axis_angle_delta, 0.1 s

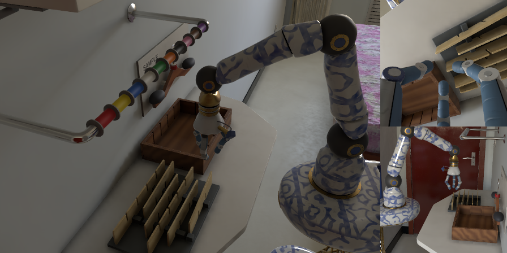R 465 19 177, -1 -2 -100, 95 30 -1, 35, tips 0 -27 147, 21 12 147, -21 12 147. Base. Camera 413 858 873, 10 -81 -58, -99 -12 -1

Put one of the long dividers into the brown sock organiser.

position: 3.3 3.5 -1.2; rotation: 0.02 -0.07 -1.00 9.5; gripper: 1.4; thumb: 0.0 1.0 -0.4; index: -1.6 -0.9 -0.7; middle: 1.6 -0.9 -0.7
base: 0.0 0.0 0.0
